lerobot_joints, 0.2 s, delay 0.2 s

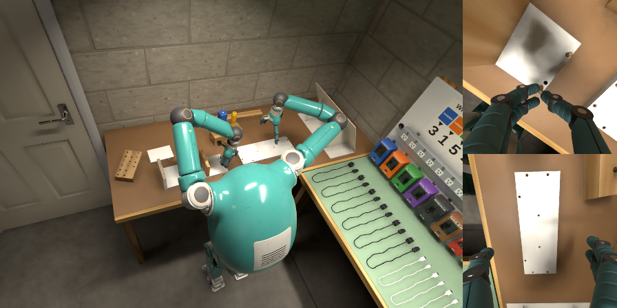R joints 111 103 -74 126 111 -92 52, 370 -323 171, 0 0 -100, 100 -4 0, 126, tips 0 -81 142, 12 80 143, -12 80 143. L joints 140 28 -103 114 -68 61 44, 319 -45 66, 1 7 -100, 50 -86 -6, 0, tips 0 10 146, 12 -8 147, -12 -7 146. Torso joints 428. Base. Camera -438 450 1234, 53 -36 -77, -43 -89 12
{"right_j1.pos": 111.4, "right_j2.pos": 102.6, "right_j3.pos": -74.2, "right_j4.pos": 126.4, "right_j5.pos": 111.2, "right_j6.pos": -91.9, "right_j7.pos": 51.9, "right_grip.pos": 100, "right_thumb_x.pos": 0.0, "right_thumb_y.pos": -81.1, "right_thumb_z.pos": 142.0, "right_index_x.pos": 11.5, "right_index_y.pos": 79.6, "right_index_z.pos": 143.1, "right_middle_x.pos": -11.5, "right_middle_y.pos": 80.1, "right_middle_z.pos": 143.1, "left_j1.pos": 140.3, "left_j2.pos": 28.3, "left_j3.pos": -102.9, "left_j4.pos": 114.5, "left_j5.pos": -67.6, "left_j6.pos": 61.4, "left_j7.pos": 43.5, "left_grip.pos": 0, "left_thumb_x.pos": 0.0, "left_thumb_y.pos": 9.8, "left_thumb_z.pos": 145.5, "left_index_x.pos": 11.5, "left_index_y.pos": -8.2, "left_index_z.pos": 147.5, "left_middle_x.pos": -11.5, "left_middle_y.pos": -7.1, "left_middle_z.pos": 146.1, "t1.pos": 428.4, "forward.pos": 0.0, "left.pos": 0.0, "turn_left.pos": 0.0}

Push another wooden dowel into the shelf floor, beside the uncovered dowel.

{"right_j1.pos": 111.4, "right_j2.pos": 102.6, "right_j3.pos": -74.2, "right_j4.pos": 126.4, "right_j5.pos": 111.2, "right_j6.pos": -91.9, "right_j7.pos": 51.9, "right_grip.pos": 100, "right_thumb_x.pos": 0.0, "right_thumb_y.pos": -81.2, "right_thumb_z.pos": 142.6, "right_index_x.pos": 11.5, "right_index_y.pos": 79.9, "right_index_z.pos": 142.9, "right_middle_x.pos": -11.5, "right_middle_y.pos": 81.0, "right_middle_z.pos": 143.3, "left_j1.pos": 139.4, "left_j2.pos": 24.8, "left_j3.pos": -104.0, "left_j4.pos": 111.0, "left_j5.pos": -68.1, "left_j6.pos": 62.4, "left_j7.pos": 43.2, "left_grip.pos": 0, "left_thumb_x.pos": 0.0, "left_thumb_y.pos": 7.8, "left_thumb_z.pos": 144.7, "left_index_x.pos": 11.5, "left_index_y.pos": -4.3, "left_index_z.pos": 146.1, "left_middle_x.pos": -11.5, "left_middle_y.pos": -7.7, "left_middle_z.pos": 145.8, "t1.pos": 428.4, "forward.pos": 0.0, "left.pos": 0.1, "turn_left.pos": 0.0}
